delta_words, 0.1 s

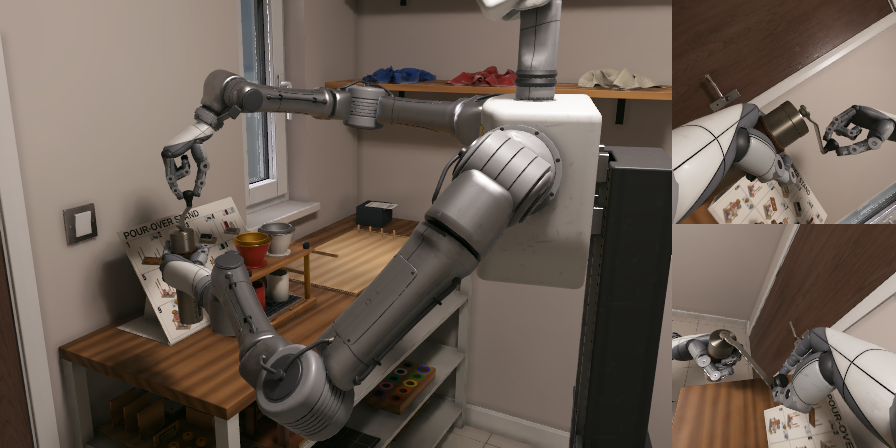R -317 305 1338, 6 100 -4, -93 4 -38, 8, tips 16 34 133, 17 68 136, 7 49 68, -11 46 60. L -304 400 1262, -3 -17 99, 99 10 5, 0, tips 18 -41 121, 22 -45 100, 6 -33 92, -9 -28 80. Base. Camera 1564, 0 27 96, 100 1 0

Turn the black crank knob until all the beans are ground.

R right 2 down 1 near 3 tipright 1 close 8t502518495i503481494m500500500r500499501 L left 2 near 1 tipaway 0t509456478i498498457m499489465r500483470 B500500500
